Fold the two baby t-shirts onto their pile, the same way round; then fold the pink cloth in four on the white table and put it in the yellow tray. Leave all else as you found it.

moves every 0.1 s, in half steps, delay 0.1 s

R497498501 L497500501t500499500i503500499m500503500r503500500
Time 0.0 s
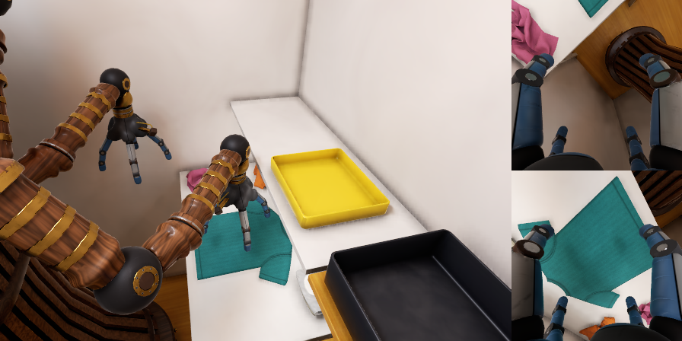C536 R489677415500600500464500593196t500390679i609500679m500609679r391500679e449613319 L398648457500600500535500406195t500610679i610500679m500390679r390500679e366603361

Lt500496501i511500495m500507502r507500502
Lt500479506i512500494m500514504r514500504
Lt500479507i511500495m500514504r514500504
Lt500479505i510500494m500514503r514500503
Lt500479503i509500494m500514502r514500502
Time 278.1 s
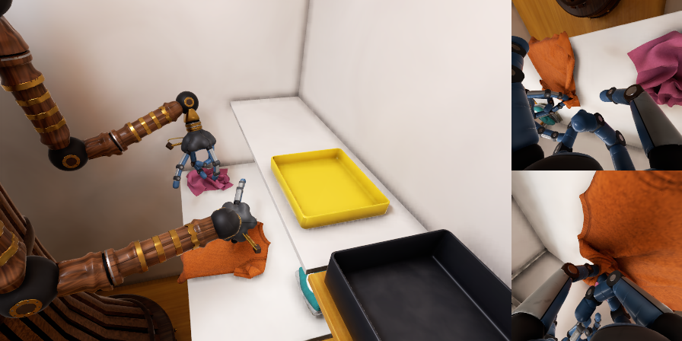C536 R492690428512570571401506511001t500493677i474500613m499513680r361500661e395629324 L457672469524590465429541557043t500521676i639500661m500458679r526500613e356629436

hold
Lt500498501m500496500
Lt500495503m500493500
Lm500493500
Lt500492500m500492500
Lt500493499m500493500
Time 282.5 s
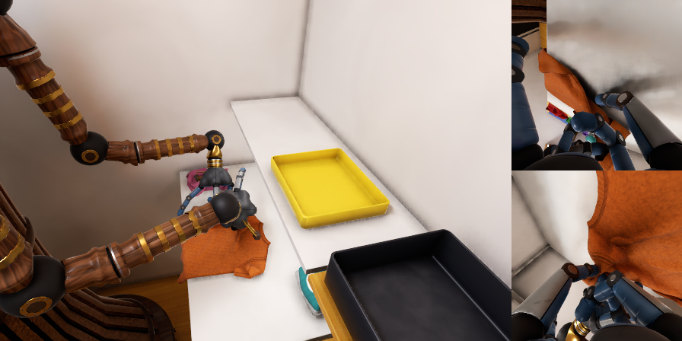C536 R491683435512570570401506511001t500493677i474500613m499513680r361500661e398629324 L469699443508579439489561578045t500509677i639500661m500445679r526500613e370626441

hold
hold
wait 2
L502498496496502498500
L505500494492506499500
L509502491487508499500
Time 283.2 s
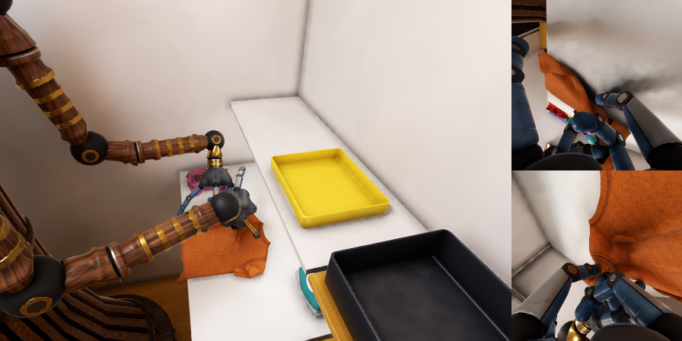C536 R491682436512569571401506511001t500493677i474500613m499513680r361500661e398629324 L469699443508578437490563577045t500509677i639500661m500445679r526500613e372626442

L513502486486510498500
L510500478487506499500
L505498474490502498500
L500496471492500499500
L498494471494500499500
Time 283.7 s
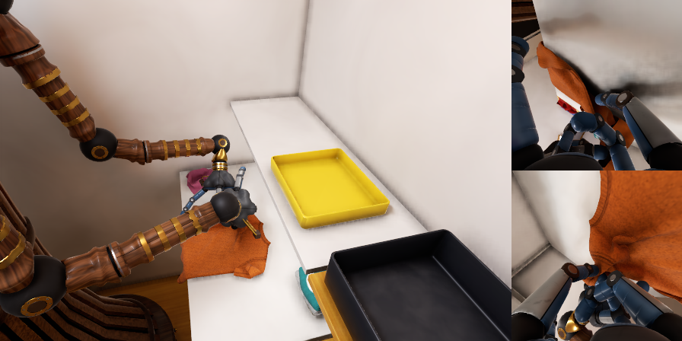C536 R492682436512569571401506511001t500493677i474500613m499513680r361500661e398629324 L472699438505570429495572570045t500509677i639500661m500445679r526500613e376624444

L490492478492498499500
L480488486490494498500
L473488492489494500500
L471488496491494500500
L473492497494496499500
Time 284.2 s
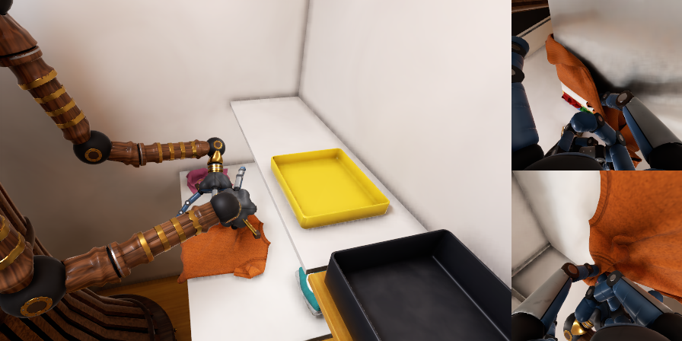C536 R491682436512569571401506511001t500492677i474500613m499513680r361500661e398629324 L468697433508565424493576564045t500509677i639500661m500445679r526500613e372626442

L478494499
L485496500496500498500
L488496501
hold
hold
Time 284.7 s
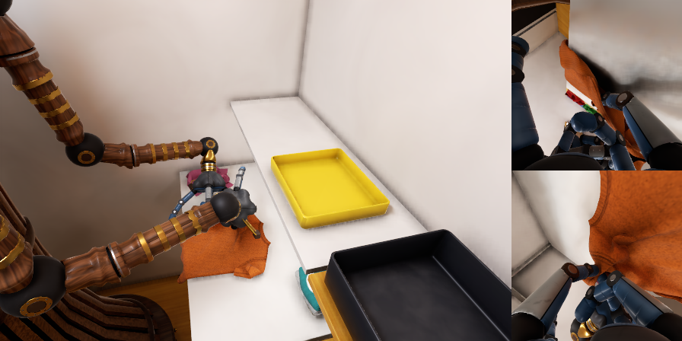C536 R491682436512569571401506511001t500492677i474500613m499513680r361500661e398629324 L463695433510562422493579561045t500509677i639500661m500445679r526500613e367627440

hold
L496498498
L492498499500498500500
L487498501
L482496501500496500500
L480496500
